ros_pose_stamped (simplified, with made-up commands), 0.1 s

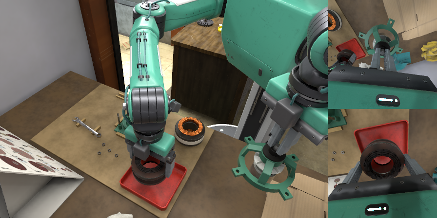R 620 191 923, 0 0 -100, -54 84 0, 100. L 441 374 1111, -1 0 -100, 0 100 0, 11. Base. Camera 754 502 1446, -35 -63 -69, -89 46 2
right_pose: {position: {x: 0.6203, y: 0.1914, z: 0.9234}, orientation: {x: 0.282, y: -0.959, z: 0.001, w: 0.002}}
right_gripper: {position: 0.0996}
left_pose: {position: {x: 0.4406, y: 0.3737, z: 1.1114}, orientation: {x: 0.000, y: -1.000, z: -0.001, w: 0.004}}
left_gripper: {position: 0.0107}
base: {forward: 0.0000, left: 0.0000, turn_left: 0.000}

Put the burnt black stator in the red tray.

right_pose: {position: {x: 0.6196, y: 0.1911, z: 0.9286}, orientation: {x: 0.282, y: -0.959, z: 0.000, w: 0.001}}
right_gripper: {position: 0.0896}
left_pose: {position: {x: 0.4398, y: 0.3734, z: 1.1149}, orientation: {x: 0.000, y: -1.000, z: -0.001, w: 0.003}}
left_gripper: {position: 0.0000}
base: {forward: 0.0001, left: 0.0000, turn_left: 0.000}
